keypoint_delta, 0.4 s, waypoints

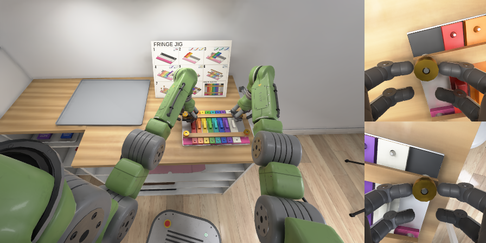R 304 629 489, 0 100 0, 95 0 30, 28, tips 19 -22 131, 18 22 130, -18 21 130, -18 -22 130. L 10 630 481, 0 100 0, 97 0 -22, 28, tips 19 22 131, 18 -22 131, -18 -22 131, -18 21 130. Base. Camera 665, 0 81 59, 100 0 0

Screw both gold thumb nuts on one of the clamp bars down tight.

R499500500509500504492500496t500505499i500495500m500495500r500505500 L499500500490499501511499499t500494500i500505500m500505500r500495500 B500500500
